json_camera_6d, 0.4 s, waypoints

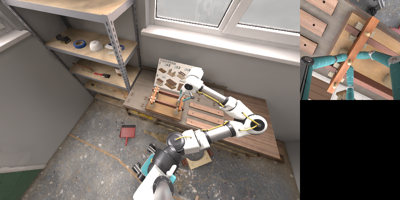R 269 1 850, 0 50 86, -94 -29 17, 23, tips 0 -12 200, 17 11 199, -18 11 199. Base. Head -50 60. Camera 950, 0 -50 -87
{"arm": {"position": [0.269, 0.001, 0.850], "rotation": [-0.334, 0.815, -0.473, -0.943, -0.288, 0.168], "gripper": 0.023, "thumb": [0.000, -0.012, 0.200], "index": [0.017, 0.011, 0.199], "middle": [-0.018, 0.011, 0.199]}, "base": [0.000, 0.000, 0.000], "head": [-0.872, 1.047]}

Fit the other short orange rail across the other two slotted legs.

{"arm": {"position": [0.269, 0.015, 0.875], "rotation": [-0.334, 0.816, -0.473, -0.943, -0.289, 0.167], "gripper": 0.008, "thumb": [0.000, 0.000, 0.195], "index": [0.015, 0.001, 0.197], "middle": [-0.015, 0.001, 0.197]}, "base": [0.000, 0.000, 0.000], "head": [-0.871, 1.046]}
